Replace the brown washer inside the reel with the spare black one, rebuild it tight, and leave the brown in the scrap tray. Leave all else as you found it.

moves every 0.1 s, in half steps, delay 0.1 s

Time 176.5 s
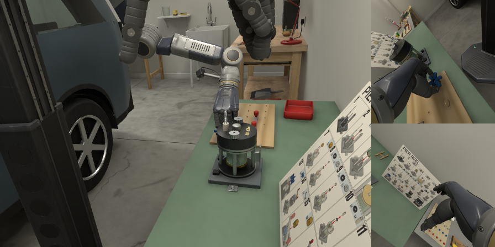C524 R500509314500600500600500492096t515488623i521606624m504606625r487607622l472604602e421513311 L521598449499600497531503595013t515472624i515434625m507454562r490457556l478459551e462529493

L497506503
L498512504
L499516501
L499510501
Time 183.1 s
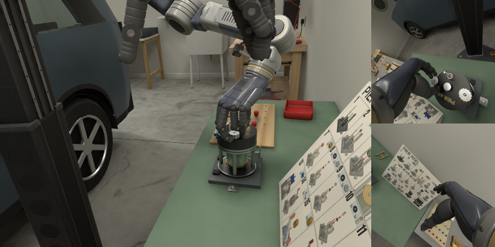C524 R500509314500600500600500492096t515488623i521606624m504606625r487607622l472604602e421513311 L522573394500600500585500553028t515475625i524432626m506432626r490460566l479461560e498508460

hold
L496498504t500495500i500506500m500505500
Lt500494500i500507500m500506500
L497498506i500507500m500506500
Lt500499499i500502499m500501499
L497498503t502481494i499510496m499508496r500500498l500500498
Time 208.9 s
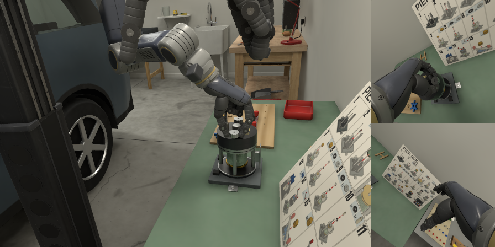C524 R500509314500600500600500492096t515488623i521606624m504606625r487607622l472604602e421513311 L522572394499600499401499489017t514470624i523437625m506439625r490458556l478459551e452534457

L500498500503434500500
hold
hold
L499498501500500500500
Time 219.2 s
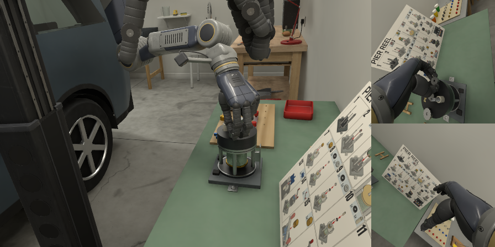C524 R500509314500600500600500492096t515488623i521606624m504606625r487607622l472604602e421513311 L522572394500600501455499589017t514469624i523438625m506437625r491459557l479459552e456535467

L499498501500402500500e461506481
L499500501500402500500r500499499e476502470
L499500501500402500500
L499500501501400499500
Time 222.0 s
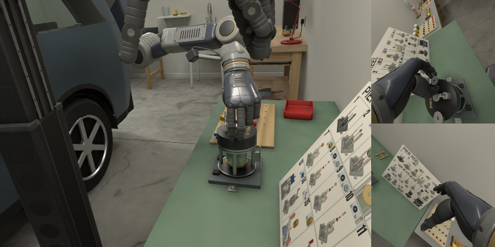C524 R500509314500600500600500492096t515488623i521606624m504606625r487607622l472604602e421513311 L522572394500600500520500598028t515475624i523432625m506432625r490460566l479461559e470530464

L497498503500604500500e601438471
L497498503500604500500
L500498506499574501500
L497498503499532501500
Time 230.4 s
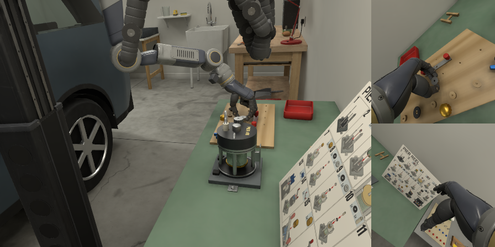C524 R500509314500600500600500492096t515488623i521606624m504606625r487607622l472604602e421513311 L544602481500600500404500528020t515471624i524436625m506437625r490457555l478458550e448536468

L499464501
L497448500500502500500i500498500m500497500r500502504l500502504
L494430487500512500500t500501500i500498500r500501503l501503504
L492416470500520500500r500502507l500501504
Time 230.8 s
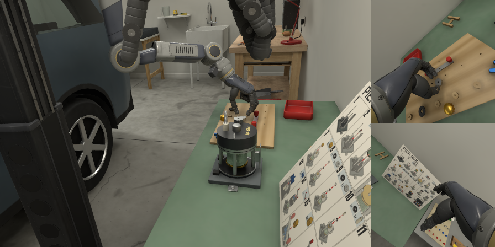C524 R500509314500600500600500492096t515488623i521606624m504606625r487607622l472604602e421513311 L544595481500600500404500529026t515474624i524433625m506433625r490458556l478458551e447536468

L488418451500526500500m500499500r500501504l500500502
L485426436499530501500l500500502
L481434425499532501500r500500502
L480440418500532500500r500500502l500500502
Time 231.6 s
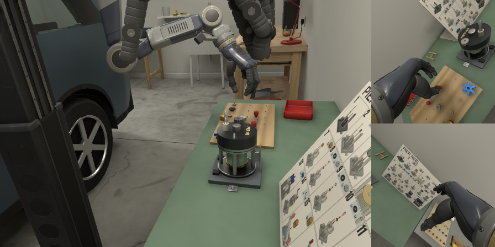C524 R500509314500600500600500492096t515488623i521606624m504606625r487607622l472604602e421513311 L537566452500600501426500567029t515475624i524431625m507431625r490460565l478460558e446536468

L476470405497532500500l501500501
L475476404500532500500e519498485
L475488407500530500500l500501501
L476500411499526501500
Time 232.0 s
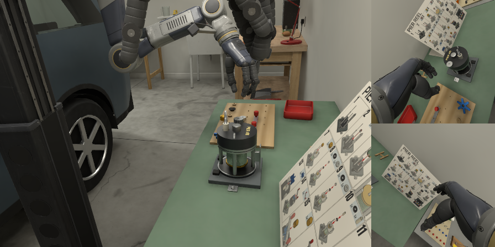C524 R500509314500600500600500492096t515488623i521606624m504606625r487607622l472604602e421513311 L532559431500600501445500583029t515475624i524431625m507431625r490460566l479460559e450536466

L482518433499522501500
L488534454499518499500
L493540480499510499500
L494538497
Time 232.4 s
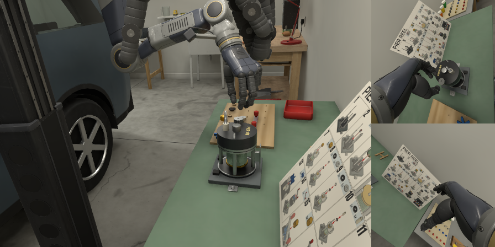C524 R500509314500600500600500492096t515488623i521606624m504606625r487607622l472604602e421513311 L528563415500600500460500592029t515475624i524431625m507431625r490460566l478461560e452535464

L498534504
L498528504
L500522503
L499514501
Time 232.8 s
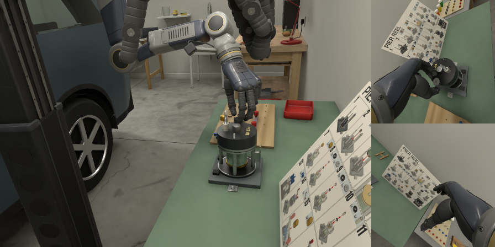C524 R500509314500600500600500492096t515488623i521606624m504606625r487607622l472604602e421513311 L528571414500600500461500592029t515475624i524431625m507431625r490460566l478461560e450536465

L499506501
L497502503
hold
hold
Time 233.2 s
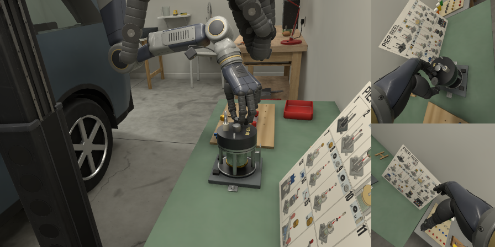C524 R500509314500600500600500492096t515488623i521606624m504606625r487607622l472604602e421513311 L528573414500600500461500592029t515475624i524431625m507431625r490460566l478461560e450536465

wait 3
L499496501
hold
L497498503
hold
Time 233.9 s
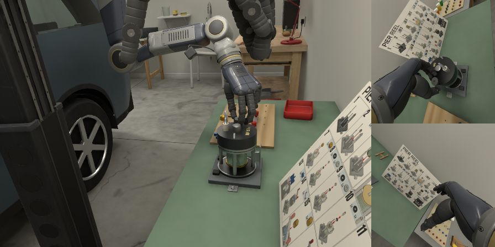C524 R500509314500600500600500492096t515488623i521606624m504606625r487607622l472604602e421513311 L528572414500600500461500592029t515475624i524431625m507431625r490460566l478461560e450536465

hold
Lt500496500i500505500m500505500
hold
Li500505500m500505500
Lt500496500i500505500m500505500
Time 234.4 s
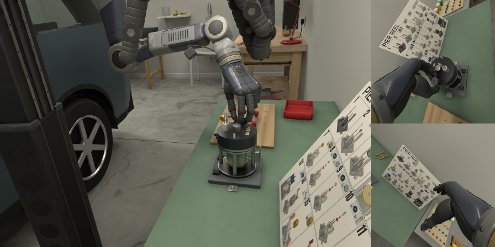C524 R500509314500600500600500492096t515488623i521606624m504606625r487607622l472604602e421513311 L528572414500600500461500592021t515472624i524436625m507436625r490460566l478461560e450536465

Lt500501500i500505500m500505500
Lt502484495i499508497m499507496r500500499l501500499
Lt504466485i497515493m499515492r500500497l501500497
L497500503t507454475i496521490m499520488
Lt507456476r500500497l501500497
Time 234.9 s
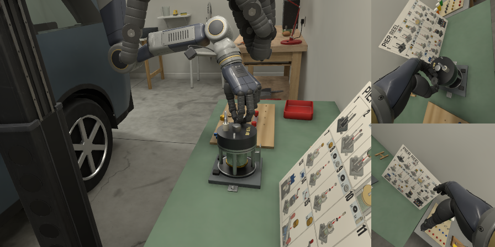C524 R500509314500600500600500492096t515488623i521606624m504606625r487607622l472604602e421513311 L528573414500600500461500592016t514469623i524439625m506439624r490460564l479461558e450536465

Li496523490m497521489r500500497l501499497
Lt508457476m494522489
Lt508458477i496521491m495521489r500500497l500500498
Lt509460479m496520490r500500497l500500498
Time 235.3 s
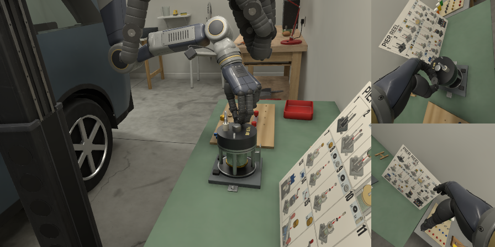C524 R500509314500600500600500492096t515488623i521606624m504606625r487607622l472604602e421513311 L528573414500600500461500592015t513469623i521438625m506439624r491460560l479460554e450536465

Lt508462481i500520492m499518491l500500498
L500498503500478500500t505463482m503514493r499499498l500499498
L497498503500440500500r499499498
L494498500500414500500t502466484i497518493m499514493l500499499
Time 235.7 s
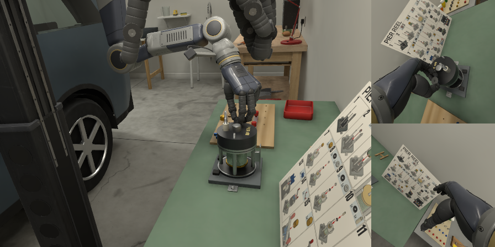C524 R500509314500600500600500492096t515488623i521606624m504606625r487607622l472604602e421513311 L528573414500600500450499587015t517469624i525438625m507440624r490459558l479460552e449536465

L494498500500408500500t502468486i496516494m499514494r500499499l500499499
L496498501499410499500t503470488i496515495m499513494
L499500501499412499500t503472489i496514495r500498499
L499500501500412500500t503474489l500499500
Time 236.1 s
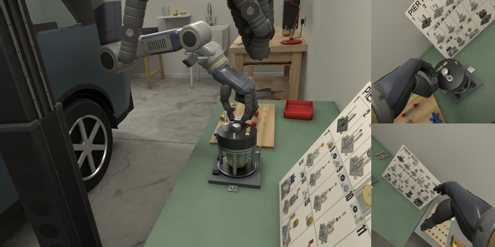C524 R500509314500600500600500492096t515488623i521606624m504606625r487607622l472604602e421513311 L528572414500600500407500537015t515468623i526439625m506438625r490458557l478459551e441537469

L499500501500406500500t503475490i496513495m500513494
L499500501501398499500t503476490
L499500501501396499500t503474489i497514494
L499500501500394500500t503472488i497516494m499514494
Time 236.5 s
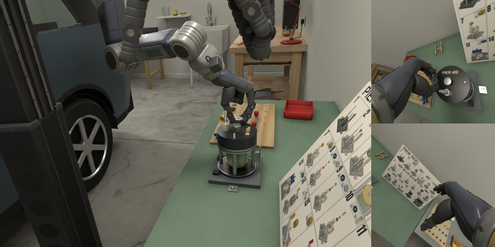C524 R500509314500600500600500492096t515488623i521606624m504606625r487607622l472604602e421513311 L528572414500600500406500466015t515468624i524438625m506438625r490457556l478458551e447536464

L497500503499394501500t503470487i497517494m499515493
L498500504499394501500t503468485i496517493m499516492
L497498503501418501500
L497498503501460501500m500515493
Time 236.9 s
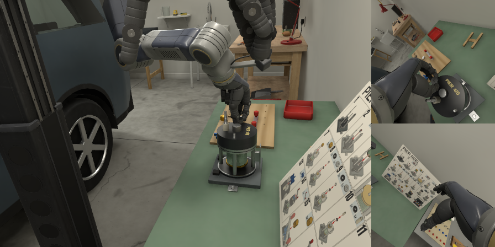C524 R500509314500600500600500492096t515488623i521606624m504606625r487607622l472604602e421513311 L528572414500600500456500410014t515468623i525439625m505439624r490457556l478458551e460530447

hold
hold
hold
L497500503500502500500t501483494i498509497m500508497
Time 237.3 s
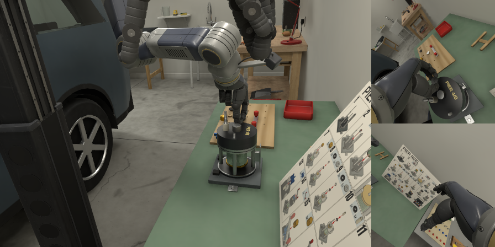C524 R500509314500600500600500492096t515488623i521606624m504606625r487607622l472604602e421513311 L528572414500600500465500406014t515468623i525439625m506439625r490457556l478458551e463528443

L498500504500504500500t499500500i500501500m499500500
L498498504500506500500t500501500i500499500m500499500
L498500504500514500500t500502500i500497500m500497500
L498500504499548499500t500503500i500496500m500496500
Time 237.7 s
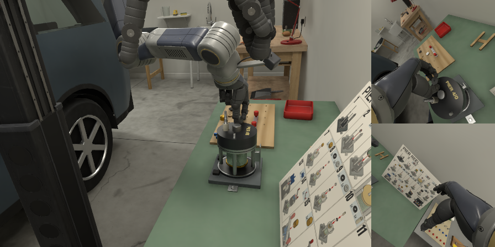C524 R500509314500600500600500492096t515488623i521606624m504606625r487607622l472604602e421513311 L528572414500600501462500408018t516471624i525437625m505437625r490457556l478458551e462528444

L500500503499582499500t499504500i499495500m500495500r500501502l500501501
L497498503500600500500t499504500m501496500r500502504l501502505
L497498503500604500500t499502500r500501503l500501503
L497498503500604500500r500501506l501502505
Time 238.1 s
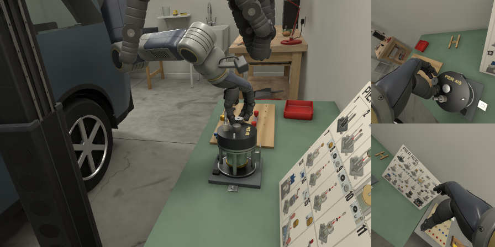C524 R500509314500600500600500492096t515488623i521606624m504606625r487607622l472604602e421513311 L528572414500600500416500447028t515475624i524432625m506432625r490459559l478460554e454534456

L499498501499602499500l500501504
L500500500499598499500r500501505
L499500501499594499500r500500502l500500502
L500498503500590500500r500500502
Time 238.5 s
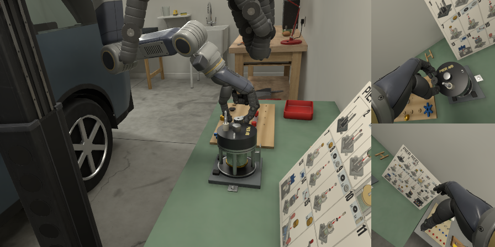C524 R500509314500600500600500492096t515488623i521606624m504606625r487607622l472604602e421513311 L528573414500600500402500519028t515475624i524432625m507432625r490460565l478461558e443536468

L500498503500586500500l501500501
L500500503500588500500
L498500504499592499500
L499498501499586499500
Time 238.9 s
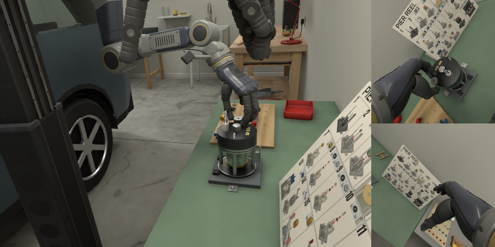C524 R500509314500600500600500492096t515488623i521606624m504606625r487607622l472604602e421513311 L528573414500600501434499575028t515475624i524432625m507432625r490460566l479461559e444536468

L499498501499552499500
hold
hold
hold
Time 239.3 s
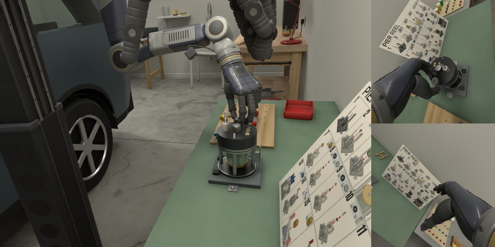C524 R500509314500600500600500492096t515488623i521606624m504606625r487607622l472604602e421513311 L528573414501600500461500592028t515475624i524432625m507432625r490459566l479461559e450536466

hold
hold
hold
L499500501
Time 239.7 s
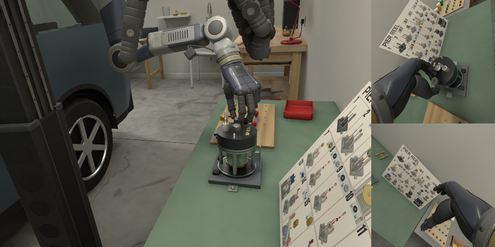C524 R500509314500600500600500492096t515488623i521606624m504606625r487607622l472604602e421513311 L528573414500600500461500592028t515475624i524432625m507432625r490459566l479461559e450536466

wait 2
Lt500501500i499501500
Lt500496500i499505500m500504500
hold
Li500505500m500504500
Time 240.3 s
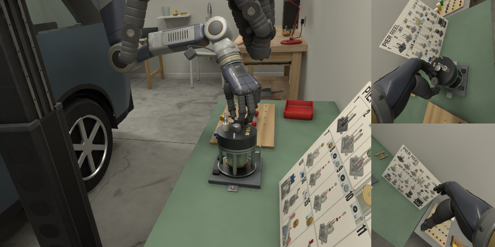C524 R500509314500600500600500492096t515488623i521606624m504606625r487607622l472604602e421513311 L528573414500600500461500592025t515473624i523434625m507433625r490459566l479461559e450536466

Lt500497500i500505500m500504500
Lt500502500i501500500m500504500
Lm500504500
Lt501496499i500503499m500501499
Lt501491498i499506498m500503498r500500498l500500498
Lt501489498i499507499m499504498r500500497
Lt501492499i499505499l501500497
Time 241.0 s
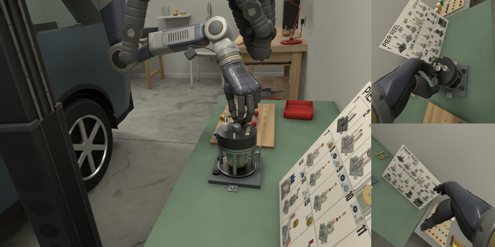C524 R500509314500600500600500492096t515488623i521606624m504606625r487607622l472604602e421513311 L528573414500600500461500592019t515471624i524438625m507437625r490459566l479461559e450536466

L497498503500476500500r500500497
L498498504501436501500t501492498i499505498r500500497l501499498
L497500503500414500500i499506498l500500498
L497500503499410499500t501491497r500500497l500500498
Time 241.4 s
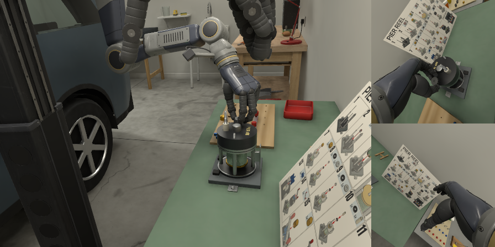C524 R500509314500600500600500492096t515488623i521606624m504606625r487607622l472604602e421513311 L528573414499600501441499581017t515470624i524438626m506438625r490460562l479460556e446536467

L497498503499410499500t501490497i498507498m500504498l500500498
L497500503500412500500t502489497i498508498m500506498r500499497l500499498
L499500501500412500500l500499498
L499500501500406500500i498509497r500499498l500499498
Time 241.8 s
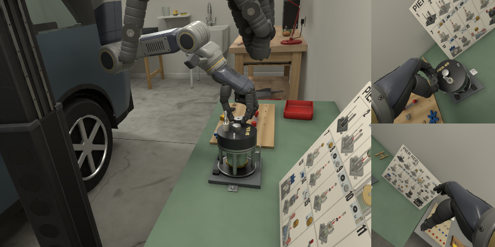C524 R500509314500600500600500492096t515488623i521606624m504606625r487607622l472604602e421513311 L528573414500600500404500528017t514469624i524437626m506438625r490460559l479460553e442537469

L498500504500398500500m500505498e544494450
L498500504500394500500
L497500503500394500500r499499499l500499499
L498500504500394500500
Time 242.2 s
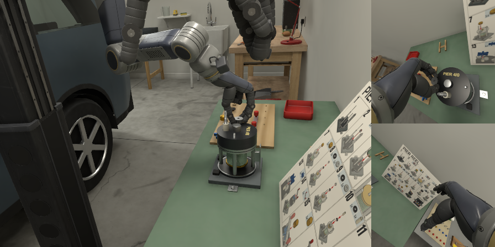C524 R500509314500600500600500492096t515488623i521606624m504606625r487607622l472604602e421513311 L528573414500600500410500455017t515470624i524438625m506439625r490459557l478459551e450535459

L498498504499394501500
L497498503500422500500
L496498501500464500500
hold
